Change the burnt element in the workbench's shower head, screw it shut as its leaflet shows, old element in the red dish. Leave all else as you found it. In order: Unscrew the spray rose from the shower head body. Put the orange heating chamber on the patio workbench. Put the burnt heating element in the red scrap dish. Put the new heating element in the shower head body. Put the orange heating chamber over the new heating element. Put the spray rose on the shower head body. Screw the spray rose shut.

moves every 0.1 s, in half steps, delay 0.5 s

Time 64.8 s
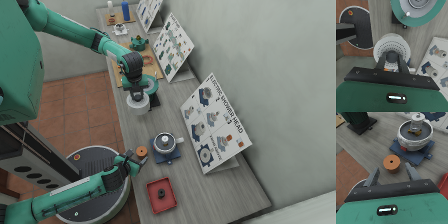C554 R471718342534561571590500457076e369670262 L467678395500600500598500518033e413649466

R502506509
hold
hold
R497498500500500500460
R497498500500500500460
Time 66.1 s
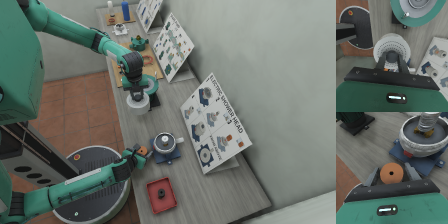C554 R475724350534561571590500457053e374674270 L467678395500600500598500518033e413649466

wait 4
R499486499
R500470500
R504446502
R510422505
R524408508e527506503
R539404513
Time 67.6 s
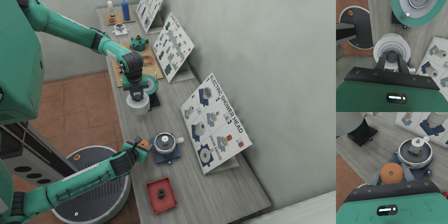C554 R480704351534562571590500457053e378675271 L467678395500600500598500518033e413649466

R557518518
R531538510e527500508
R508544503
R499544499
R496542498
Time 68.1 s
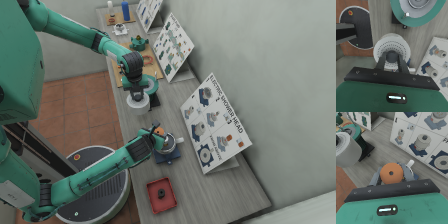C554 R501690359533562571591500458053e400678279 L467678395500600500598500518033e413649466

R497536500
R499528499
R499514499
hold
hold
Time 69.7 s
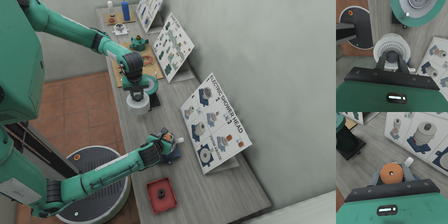C554 R504707359534562571590500457053e401678281 L467678395500600500598500518033e413649466

hold
hold
hold
hold
R499498499500500500523
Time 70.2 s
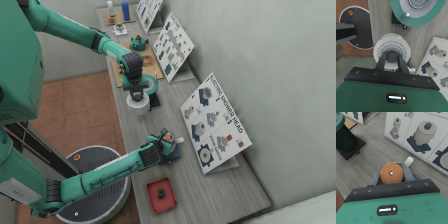C554 R504707359534561571590500457053e401678281 L467678395500600500598500518033e413649466

hold
hold
R497498500
R496492496
R492482488
R489468483
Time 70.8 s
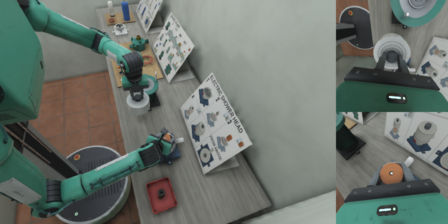C554 R504707359534562571590500457075e401678281 L467678395500600500598500518033e413649466

R488452481500502500500
R488432478 L502496496
R486412472501504499500 L508496488
R482404460501506499500 L520494471
R477404451503506500500 L536492453
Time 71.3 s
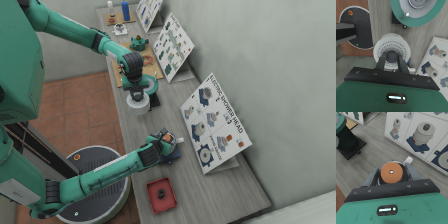C554 R502702357534562571590500457076e400678279 L467678395500600500598500518033e413649466

R473410441503506500500e490492460 L548490437
R468418432503508497500e484488453 L555490427
R462432423503508497500e470486449 L560490423
R457450415503506500500e454482447 L561490422
R456478410503506500500e437478446 L561494422
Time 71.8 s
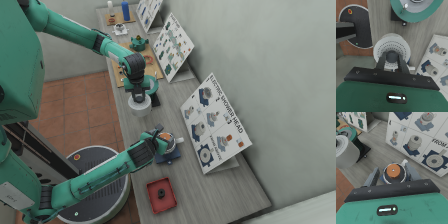C554 R498681348537561570588500453076e397677274 L472677390500600500598500518033e418649460

R456514410501506499500 L560498423
R461546422501506499500 L557508426
R469566442501506499500 L555516430
R480566464501504499500 L543530449
R488550481 L524540473
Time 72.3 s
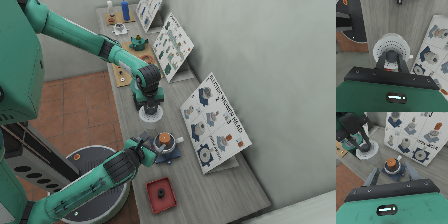C554 R489666327542559569585500447076e386673260 L488676369499600500598501519033e433645440

R493528493 L506548492
R496510498 L499550501
L497544503
L499532501
L497520500
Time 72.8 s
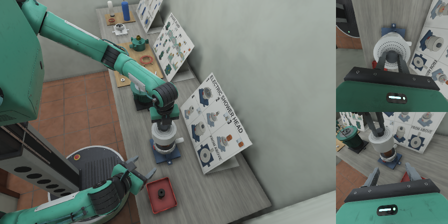C554 R482681312546557568583500444076e368668256 L501682354500600500598500518033e441640423

hold
R497498503
hold
hold
hold
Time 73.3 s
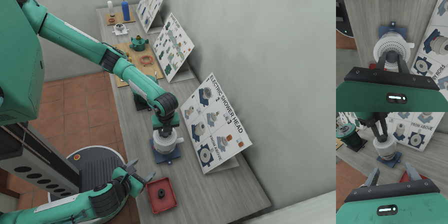C554 R482682312546558568583500444076e367667256 L501693353500600500598500518033e439643422

hold
R497498503 L498496504
hold
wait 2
L497502500
L497506500
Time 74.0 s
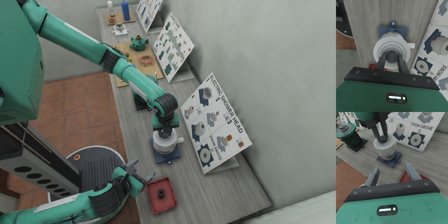C554 R482682312546558568583500444076e367668256 L501693354500600500598500518033e438643422

L496506501501500499500
L497504503
L499502501
L499502501
hold
L496500501
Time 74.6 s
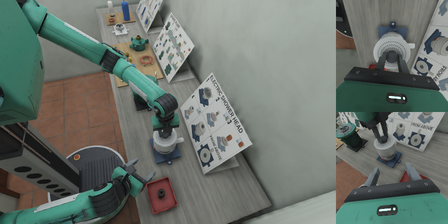C554 R482682312546558568583500444076e367668256 L501694354500600500598500518033e438644422

hold
L496500501
hold
hold
L497500500500546500500
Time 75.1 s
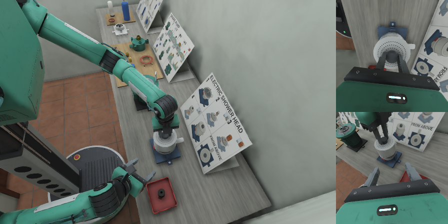C554 R482682312546558568583500444076e367668256 L501695354501600501598499518033e438644422

L497500500500592500500
L497500500500612500500
L496500501500614500500
L494500500500614500500
L494500500500612500500e515476508
L494500500500612500500
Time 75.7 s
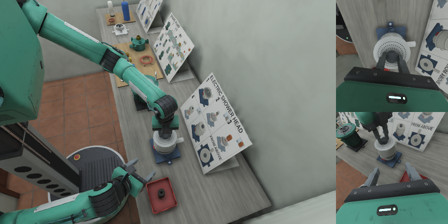C554 R482682312546558568583500444076e367667256 L501695354501600500597500476033e440641424

L494500500500612500500
L494500500500612500500
L493500501500614500500
L493500501500614500500
L493500501500612500500
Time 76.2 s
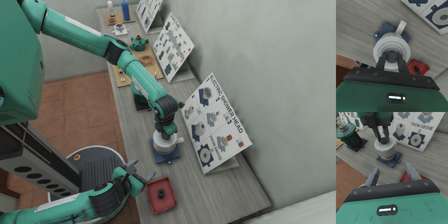C554 R482682312546558568583500444076e367667256 L502695354500600500537500407033e445633427

L493500501499612499500
L493500501499612499500
L494500503500614500500e508484500
L494500503500614500500
L496500501500612500500
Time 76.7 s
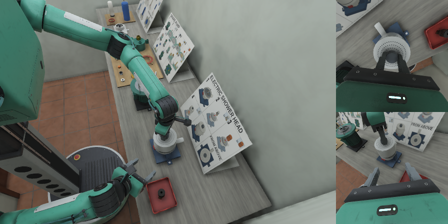C554 R482682312546558568583500444076e367667256 L502696354500600500431500428033e449625429

L496500501500612500500
L496500501499612499500
L496500501499612499500
L496500501499614499500
L496500501499614499500
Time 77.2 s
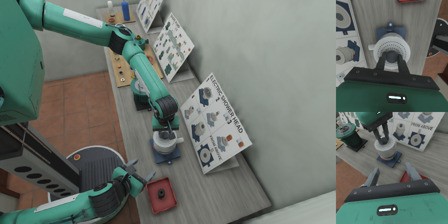C554 R482682312546558568583500444076e367668256 L501696354500600500401500513033e452620430

L497500500497612497500
L497500500497612497500
L497500500497614497500
L497500500499606499515
L496500498497566500500
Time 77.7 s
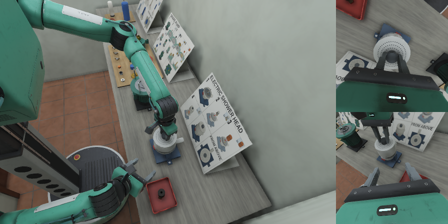C554 R482682312546558568583500444076e367668256 L501696354499600500462499592033e455614429

L496500498497524500500
L499498501
hold
hold
hold
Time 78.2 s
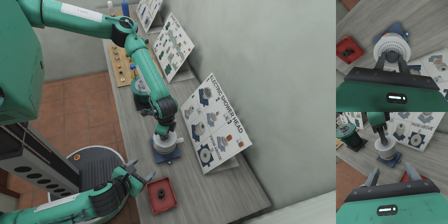C554 R482682312546558568583500444076e367668256 L501696354500600500549500587048e456611429

L497498500500454500500
L497498500501408501500e493518498
L497498503501388501500
L498498504500386500500
L499498501500386500500
L499498501500388500500
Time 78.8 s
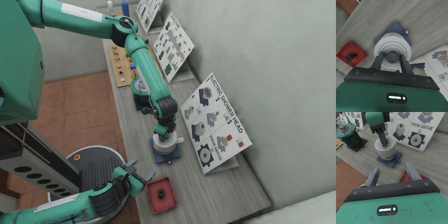C554 R482682312546558568583500444076e367668256 L501696353500600499530501595048e456611429

L499498501500388500500
L497498503501388501500
L496498501501386501500e489526497
L499498501500386500500
L497500503500388500500
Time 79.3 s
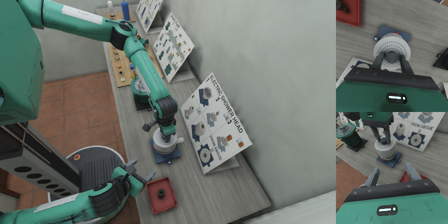C554 R482682312546558568583500444076e367668256 L501696354500600499441500581048e454616430

L499498501500388500500
L497498500500388500500
L499498501500386500500
L497498503501386501500
L497498503501388501500
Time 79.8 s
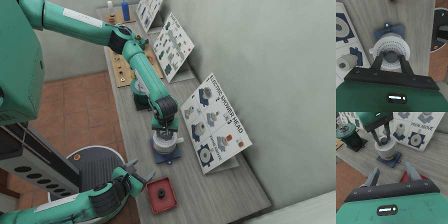C554 R482682312546558568583500444076e367667256 L501696354500600500401500489048e451622430

L497498500500388500500
L497498500500388500500e483532491
L499498501500388500500
L497498503501386501500
L497498503501386501500
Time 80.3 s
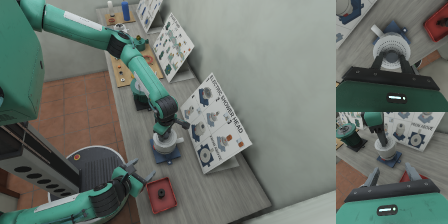C554 R482682312546558568583500444076e367667256 L501696354499600500459499409048e449627429

L499498501500396500500
L497500500500434500500
hold
L499498501500496500500
L499496501501500499460
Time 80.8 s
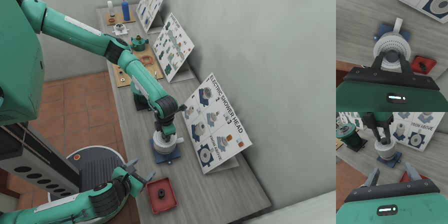C554 R482682312546558568583500444076e367668256 L501696354500600500559500419048e444635427

L497498503501500499460
L497498503500500500462
hold
L497498503500508500500
L497498503500548500500
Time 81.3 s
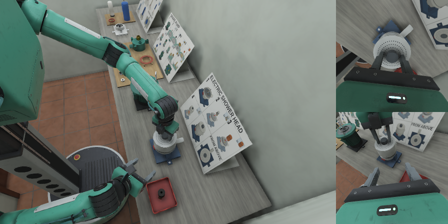C554 R482682312546558568583500444076e367668256 L501696353500600500580500440033e443637426

L497498503500588500500
L499498501499608499500
L499498501499612499500
L499498501499614499500
L497498500499614499500e511480503
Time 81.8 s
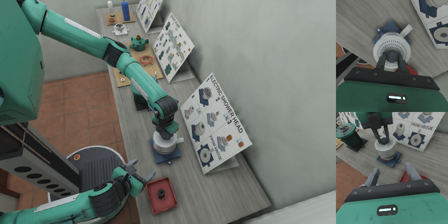C554 R482682312546558568583500444076e367668256 L501696353500600500570500429033e444636426

L497498500499612499500
L497498500499612499500
L497498500497612497500
L497498500497612497500
L497498500499614499500
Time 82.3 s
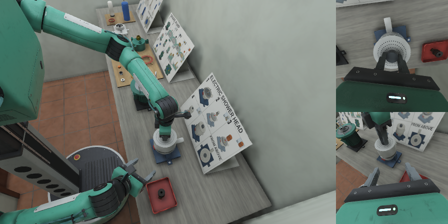C554 R482682312546558568583500444076e367668256 L501696354499600500476500403033e448629428

L497498500499614499500
L497500500499612499500
L496500498499612499500
L496500498499612499500
L496500498499614499500
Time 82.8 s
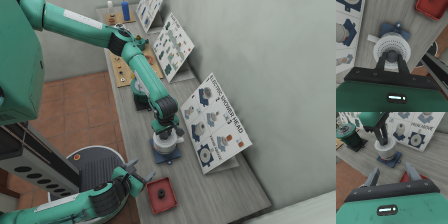C554 R482682312546558568583500444076e367667256 L501696354500600500404500472033e451622430

L496500498499614499500e504490499
L496500498499612499500
L496500498499612499500
L494500500497614500500
L496500501497614500500
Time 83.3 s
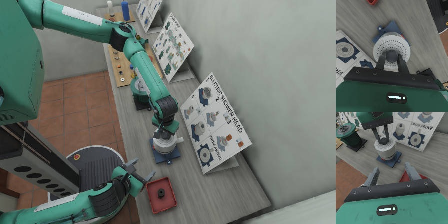C554 R482682312546558568583500444076e367667256 L502696354500600500428499569033e454616429

L496500501497604500515
L496500501497566500500
hold
hold
L497498500500500500500
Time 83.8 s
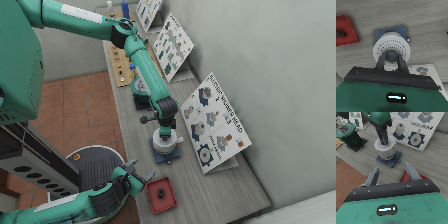C554 R482682312546558568583500444076e367668256 L502697354500600501523499597033e456612429

hold
hold
hold
L497496503500454500500
L497498503500406500500
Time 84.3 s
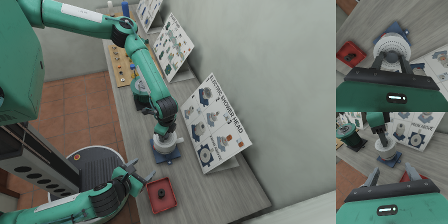C554 R482682312546558568583500444076e367668256 L502697354500600500551500586048e456611429

L499498501500388500500
L499498501500388500500
L497498500500388500500e490522501
L497498500500386500500
L497498503500386500500
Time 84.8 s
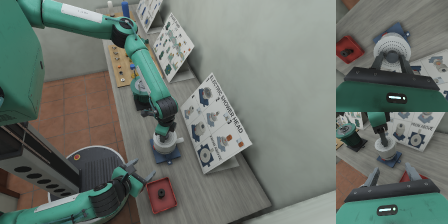C554 R482682312546558568583500444076e367668256 L501697354500600500520500598048e455612429

L497498503500388500500
L497498503500388500500
L499498501500386500500
L497498500500386500500
L499498501500388500500
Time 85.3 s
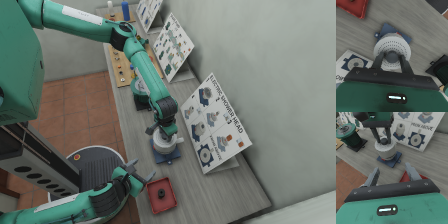C554 R482682312546558568583500444076e367667256 L501697354500600500425500566048e453617429

L497498503500388500500
L497500503501386501500e486530494
L497498500500386500500
L497498500500388500500
L499498501500388500500
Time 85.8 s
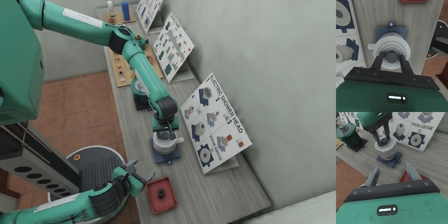C554 R482682312546558568583500444076e367667256 L501697354500600500405500469048e451622430

L496498501500388500500
L496498501500388500500
L497498503501386501500
L499498501501386501500
L499498501500396500500
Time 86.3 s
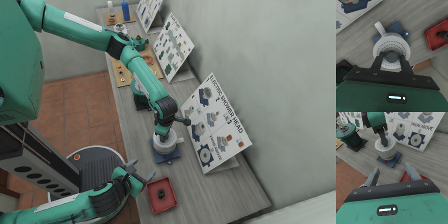C554 R482682312546558568583500444076e367668256 L501697354500600500479500402048e448629429

L497500500500434500500
hold
L497498500500496500500
L499498501500500500460
L499498501500500500460
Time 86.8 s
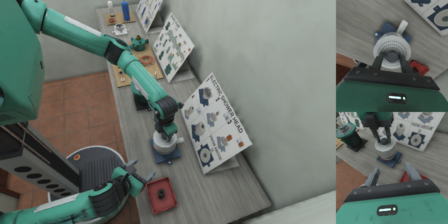C554 R482682312546558568583500444076e367668256 L501697354500600500573500431048e444636426

L497498503499500499462
hold
L496498501500508500500
L496498501499548499500e506494500
L496498501499590499500
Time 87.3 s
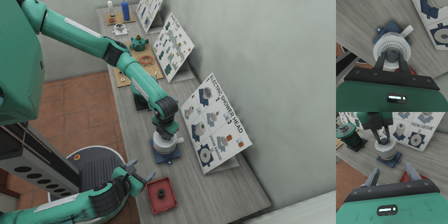C554 R482682312546558568583500444076e367668256 L501697354499600500580500440033e443636426

L496498501499610499500
L497498500499612499500
L497498500499612499500
L497498500497614497500
L497498500497614497500
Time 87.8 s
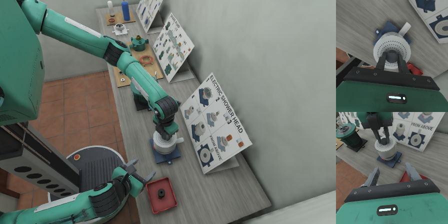C554 R482682312546558568583500444076e367668256 L501697354499600500556500417033e445634427

L497498500499612499500
L497498500499612499500
L497498500497612500500
L497498500497612500500e507484502
L497498500497614500500
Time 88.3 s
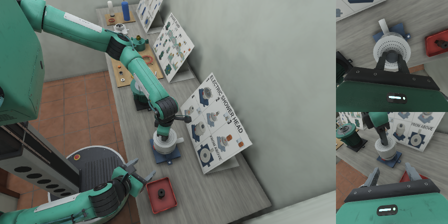C554 R482682312546558568583500444076e367668256 L501697354500600501447500415033e449627429

L497498500497614500500
L497498500499612499500
L497498500499612499500
L497498500499612499500
L497498500499612499500
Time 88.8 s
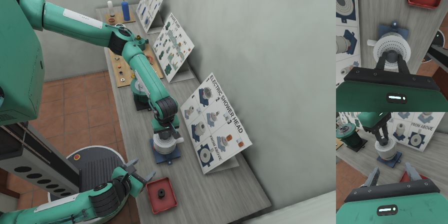C554 R482682312546558568583500444076e367667256 L502697354500600500400500493033e452621429

L497498500499614499500
L496498501499614499500
L496498501497612500500
L496498501497612500500
L496498501497606500515
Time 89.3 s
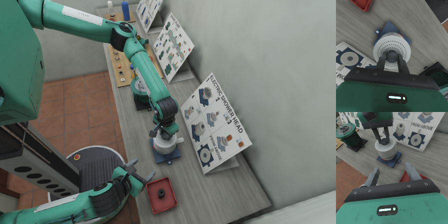C554 R482682312546558568583500444076e367667256 L502697354500600501452499588033e454615429

L496498501497566500500
L497498503497524500500
hold
hold
hold
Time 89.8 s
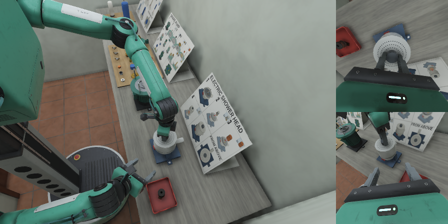C554 R482682312546558568583500444076e367667256 L501697354500600501547500588048e456611428

L499498501500454500500e496514498
L499498501500408500500
L497498503500388500500
L497498500500386500500
L497498500501386501500
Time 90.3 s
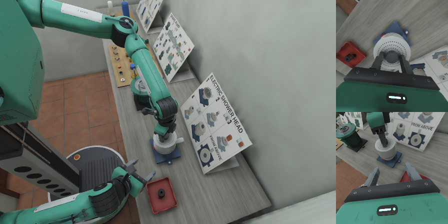C554 R482682312546558568583500444076e367668256 L502697354500600500551501586048e456611429

L499498501501388501500
L497498503500388500500
L496498501500388500500
L496498501500386500500
L499498501500386500500e490526498
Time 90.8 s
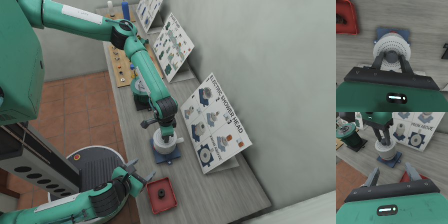C554 R482682312546558568583500444076e367667256 L502697354500600500458500591048e454615429

L499498501500388500500
L499498501501388501500
L499498501500386500500
L496498501500386500500
L497498503500388500500
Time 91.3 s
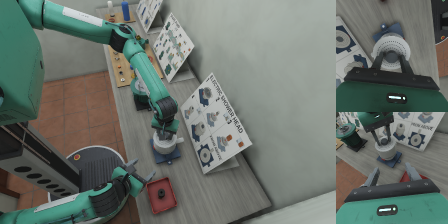C554 R482682312546558568583500444076e367668256 L501697354500600500400500500048e452620430

L497498500501388501500
L499498501501388501500e485530489
L497498500500388500500
L497500503500386500500
L497498503500386500500
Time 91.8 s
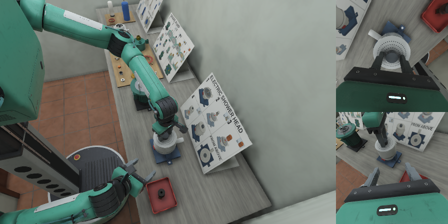C554 R482682312546558568583500444076e367668256 L501697354500600499441499419048e450626429

L496498501501388501500
L497498500501388501500
L497500500500386500500
L499498501500394500500
L499498501500434500500
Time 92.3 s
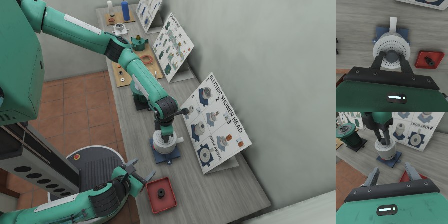C554 R482682312546558568583500444076e367668256 L501697354500600499541499409048e445633428

hold
hold
L497498500500500500460
L496498501500500500460
L497498503500500500462
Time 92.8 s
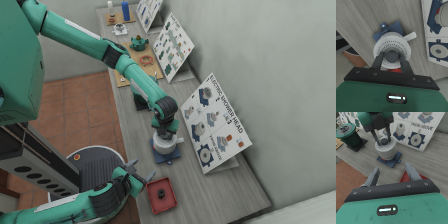C554 R482682312546558568583500444076e367668256 L501697354500600499597500477048e441639425

hold
L496498501500508500500
L496498501500546500500
L496498501501588499500
L496498501501610499500e515474508
